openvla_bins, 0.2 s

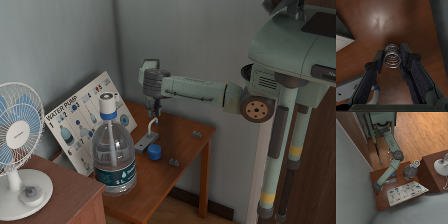R -70 1 1906, 1 83 56, 83 -32 46, 28. Base. Camera 1124, -1 -83 -56

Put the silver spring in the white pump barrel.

121 112 93 128 134 133 49 128 128 128
